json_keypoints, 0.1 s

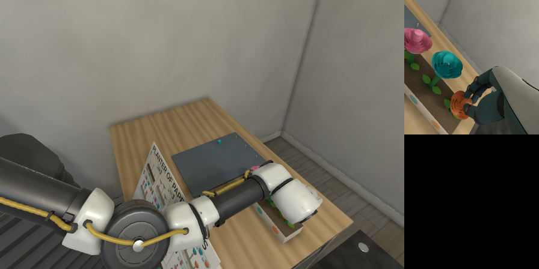R 474 -642 137, 6 -2 -100, 98 -19 6, 6, tips 15 36 124, 24 58 125, 6 57 124, -10 43 56, -22 42 51. Base. Camera 76 -608 697, 63 46 -63, 56 -83 -5
{"arm": {"points": [467.0, -639.7, 257.1, 461.6, -639.5, 136.5, 487.2, -644.5, 138.2], "thumb": [14.8, 36.3, 123.9], "index": [23.6, 58.3, 125.0], "middle": [5.9, 56.7, 124.3], "ring": [-10.4, 42.5, 56.0], "little": [-22.0, 42.0, 51.1]}, "base": [0.0, 0.0, 0.000]}

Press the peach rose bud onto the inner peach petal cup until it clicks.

{"arm": {"points": [467.0, -639.4, 251.8, 464.5, -639.8, 131.4, 484.1, -643.6, 132.7], "thumb": [15.9, 49.8, 119.5], "index": [21.6, 48.7, 121.8], "middle": [5.8, 50.7, 121.3], "ring": [-10.7, 42.4, 56.0], "little": [-21.6, 42.0, 51.1]}, "base": [-0.1, 0.1, 0.000]}
